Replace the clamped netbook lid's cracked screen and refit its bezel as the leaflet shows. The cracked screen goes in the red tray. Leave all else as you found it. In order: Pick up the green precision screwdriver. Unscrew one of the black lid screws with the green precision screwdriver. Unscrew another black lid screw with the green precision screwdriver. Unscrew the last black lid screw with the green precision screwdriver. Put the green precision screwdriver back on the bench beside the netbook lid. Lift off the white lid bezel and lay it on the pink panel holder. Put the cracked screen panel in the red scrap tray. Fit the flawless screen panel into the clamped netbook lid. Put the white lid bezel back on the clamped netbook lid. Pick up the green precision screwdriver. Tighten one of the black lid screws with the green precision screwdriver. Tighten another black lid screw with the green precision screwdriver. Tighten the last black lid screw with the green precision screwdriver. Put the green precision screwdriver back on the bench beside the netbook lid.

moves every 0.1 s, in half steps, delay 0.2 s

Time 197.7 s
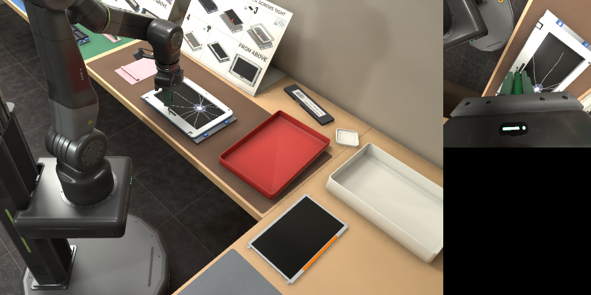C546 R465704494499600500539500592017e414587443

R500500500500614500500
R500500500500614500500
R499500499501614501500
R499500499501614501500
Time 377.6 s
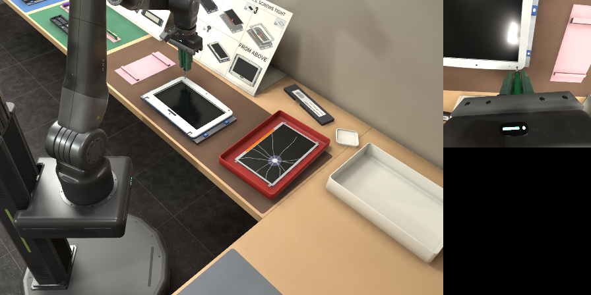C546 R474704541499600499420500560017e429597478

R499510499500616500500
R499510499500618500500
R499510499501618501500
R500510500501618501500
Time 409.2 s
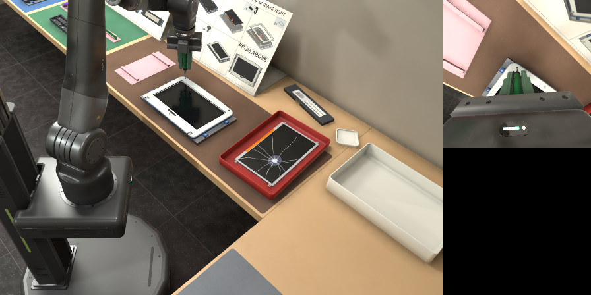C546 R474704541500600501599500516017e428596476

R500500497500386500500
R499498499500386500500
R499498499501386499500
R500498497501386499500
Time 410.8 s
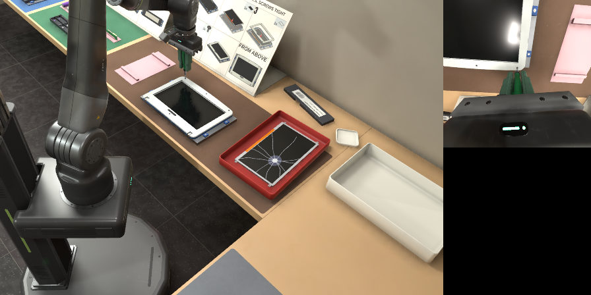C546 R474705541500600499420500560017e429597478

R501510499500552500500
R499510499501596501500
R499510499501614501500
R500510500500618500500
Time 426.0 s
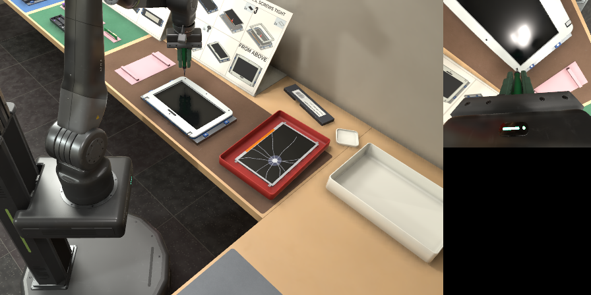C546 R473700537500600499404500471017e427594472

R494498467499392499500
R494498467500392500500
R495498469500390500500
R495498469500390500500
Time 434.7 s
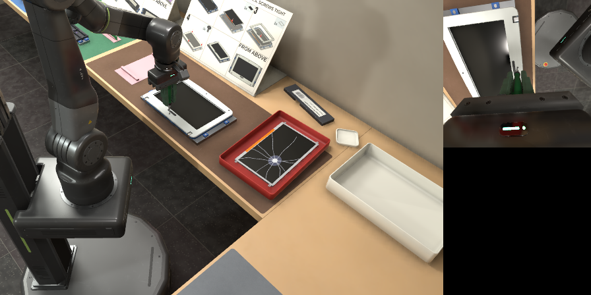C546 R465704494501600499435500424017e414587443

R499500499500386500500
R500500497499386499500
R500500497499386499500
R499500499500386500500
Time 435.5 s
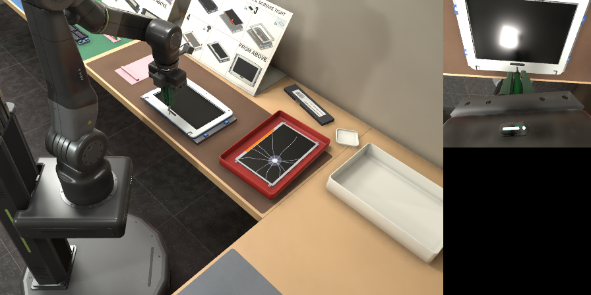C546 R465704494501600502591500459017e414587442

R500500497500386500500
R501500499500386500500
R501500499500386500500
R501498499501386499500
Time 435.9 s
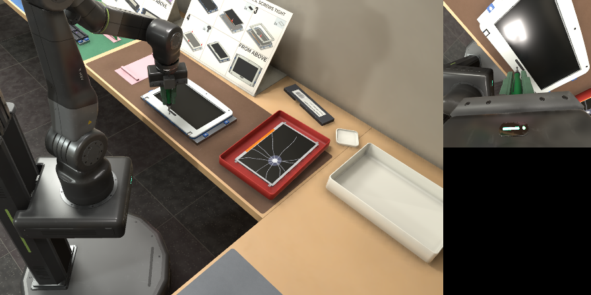C546 R465704494499600502590500545017e414587442

R501498499501388499500
R499500499499388499500
R500500500499386499500
R501500499500386500500
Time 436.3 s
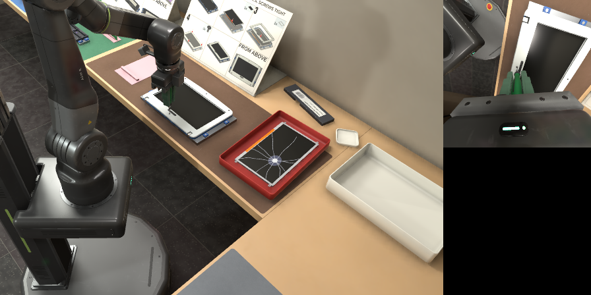C546 R465704494499600501534500594017e414587443

R501500499500386500500
R500500500501394499500
R499506499501428499500
R500512497500464500500
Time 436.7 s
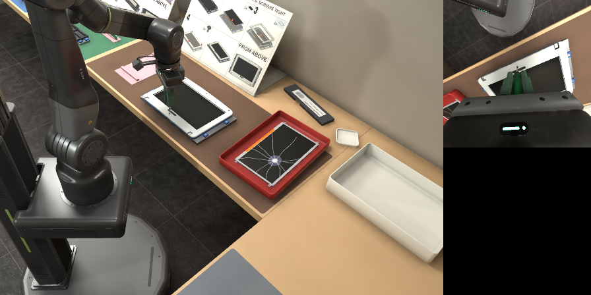C546 R465704494499600499442500581017e415587443

R501512499
hold
R500512497500500500500
hold
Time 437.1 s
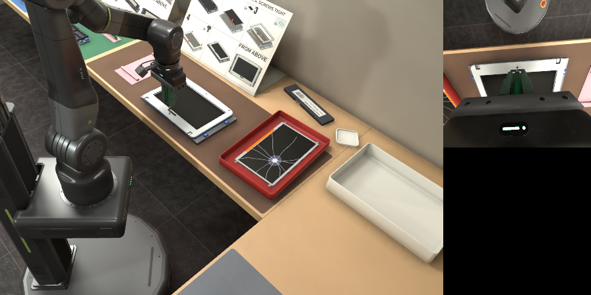C546 R465705494499600500429500571017e415587444

hold
R500512500499552501500
R500512500499602501500
R499512499501616501500
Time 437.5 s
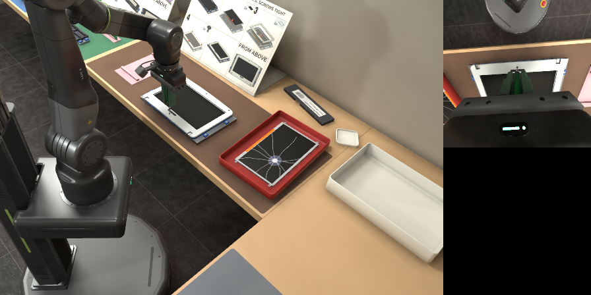C546 R465705494499600500441500580017e415587444

R499512499501618501500
R500512500501618501500
R500512500501618501500
R500512500501620501500
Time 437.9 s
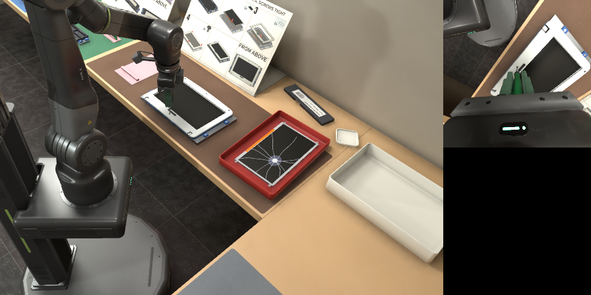C546 R465705493499600501524499597017e415587443

R500512503501620501500
R500512503501618501500
R500512503501618501500
R501512501501620501500
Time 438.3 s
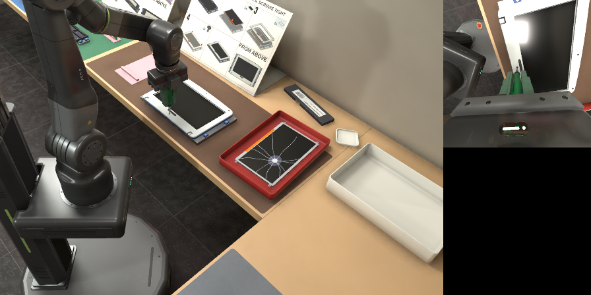C546 R465705493500600501591500542017e415587443

R501512501501620501500
R501512501503620500500
R501512501501618499500
R501512501501618499500
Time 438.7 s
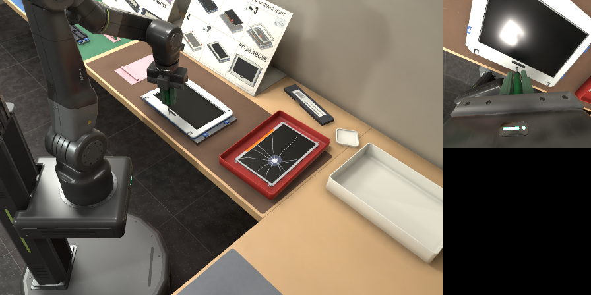C546 R465705493501600501589500454017e414587443

R501512501501620501500
R501512501503620500500
R501512501501618499500
R503512500501618499500
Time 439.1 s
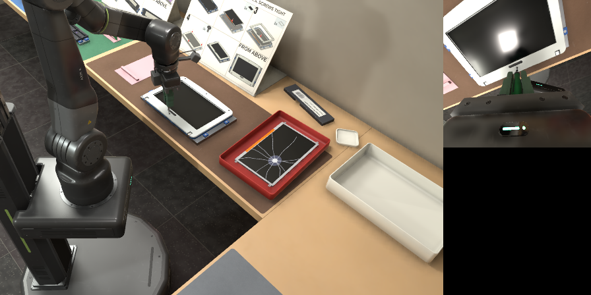C546 R465705494501600500520500402017e414587443

R503512500501618501500
R503512500501620501500
R503512500501620499500
R503512500501618499500
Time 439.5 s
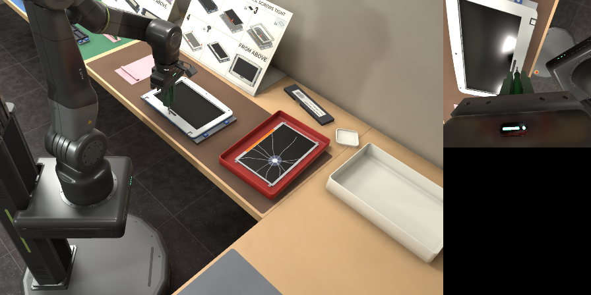C546 R465705494500600499445500416017e415587443

R503512500500618500500
R503512500500620500500
R501512499500612500500
R501512499501570499500
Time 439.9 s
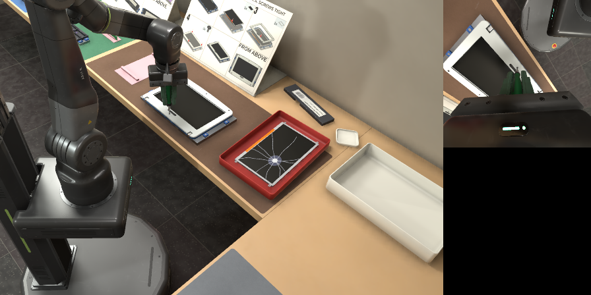C546 R465705494499600499400499502017e415587444

hold
R503512500499506499500
hold
hold
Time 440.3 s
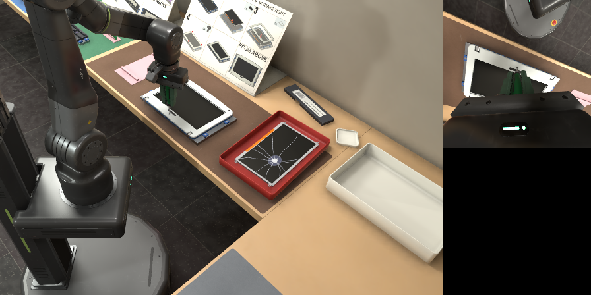C546 R465705494499600499405500532017e415587444

hold
hold
R501504499501496499500
R501496499501482499500
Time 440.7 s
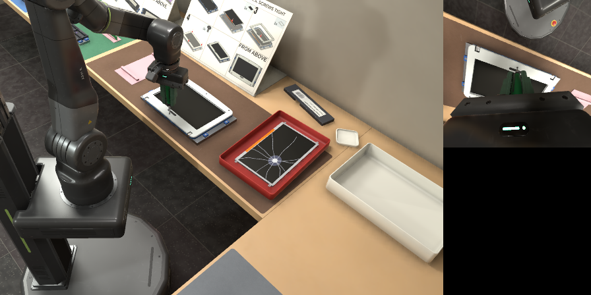C546 R465705494499600499405500532017e415587444

R501496499500444500500
R501498499500406500500
R500498500500390500500
R500498500500388500500
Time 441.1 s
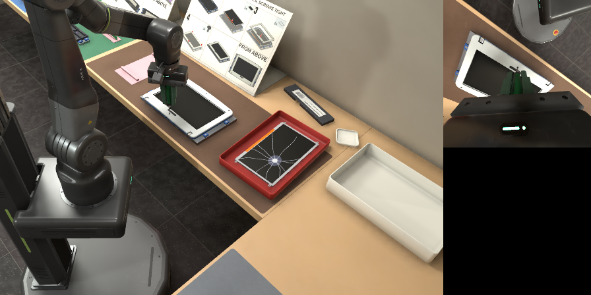C546 R465704493500600499400500490017e415587443

R500500500500388500500
R500500500500386500500
R500500500501386499500
R500500500501386499500
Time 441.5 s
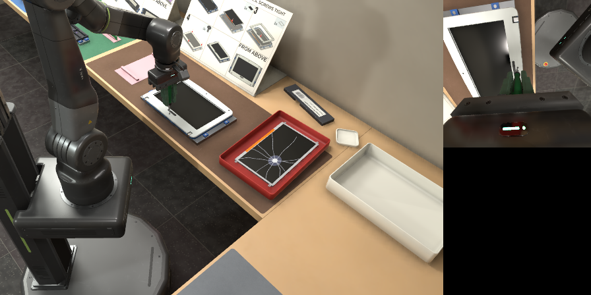C546 R465704494501600499435500424017e415587443

R499500499499386499500
R499500499499388499500
R499500499500388500500
R500500500500386500500
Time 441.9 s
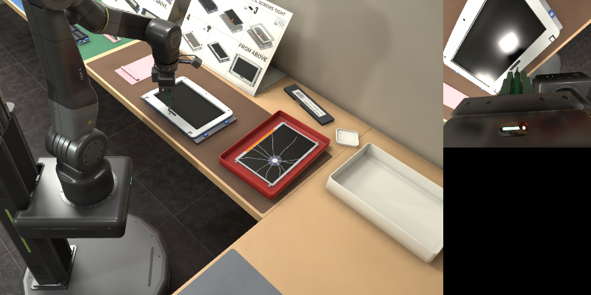C546 R465704494502600501527500404017e414587442

R500500500500386500500
R499500499499386499500
R500500497499386499500
R500500497500386500500
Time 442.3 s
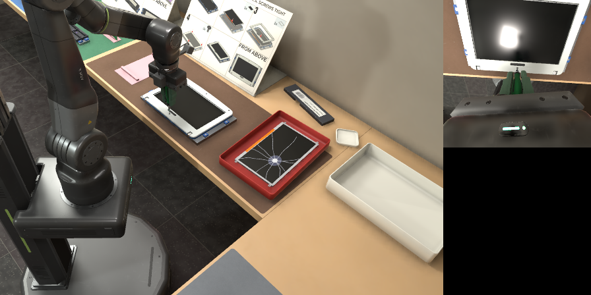C546 R465704494501600502586500450017e414587442

R499500499500388500500
R499498499500388500500
R501498499500386500500
R501500499501386499500
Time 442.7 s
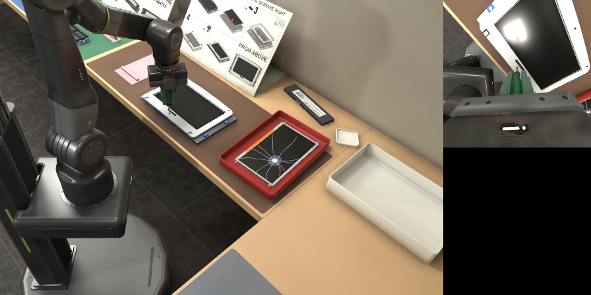C546 R465704494499600501590500544017e414587442

R500500500501386499500
R499500499501386499500
R500500497499386499500
R501498499499386499500
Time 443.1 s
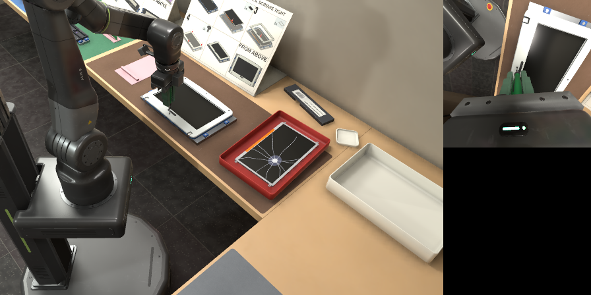C546 R465704494499600501523499597017e414587443

R501498499500386500500
R501502499500394500500
R501508499500428500500
R499512499501466501500
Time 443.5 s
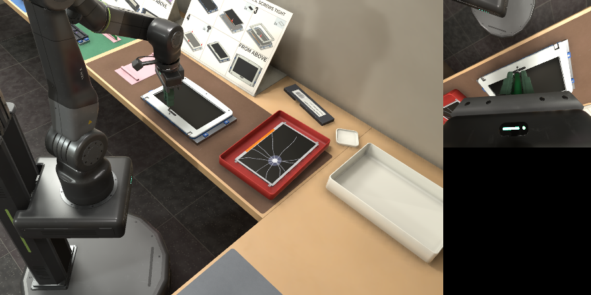C546 R465704493499600499449500586017e415587443

R499512499501488501500
hold
R499512499500500500500
hold
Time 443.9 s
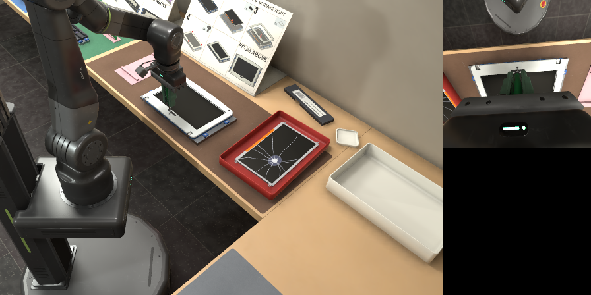C546 R465705493499600500429500570017e415587444

hold
R500512500500552503500
R500512500500602503500
R500512500500616500500
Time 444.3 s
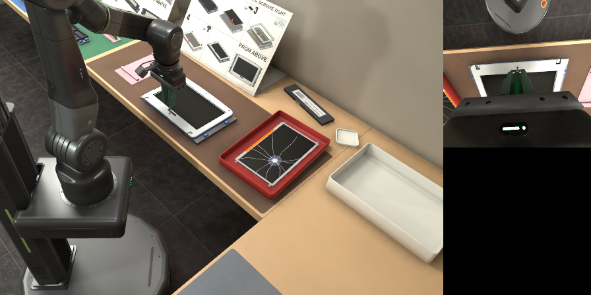C546 R465705493499600500441500580017e415587444

R499512501500618500500
R499512501501618501500
R499512501501618501500
R499512501501620501500
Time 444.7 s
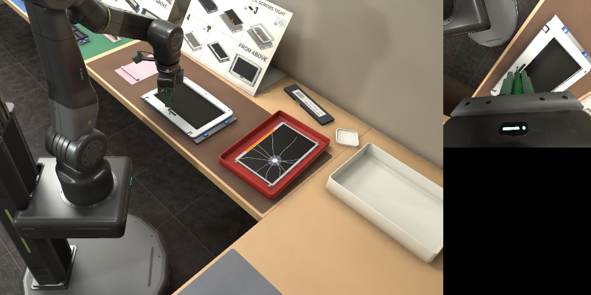C546 R465705493499600500524500597017e415587443

R500512503501620501500
R501512501501618501500
R501512501501618501500
R501512501501620499500
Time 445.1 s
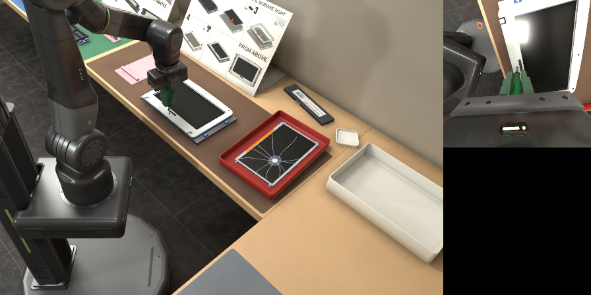C546 R465705493499600501586500551017e415587443

R501512501501620499500
R501512501503618500500
R504512502503618500500
R504512502500620500500
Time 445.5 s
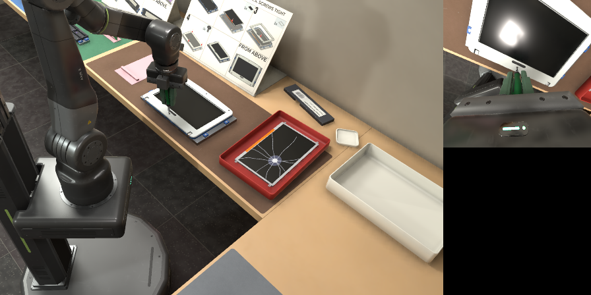C546 R465705494501600501589500455017e414587443

R503512500500620500500
R503512500501618499500
R503512500501618499500
R503512500501620499500
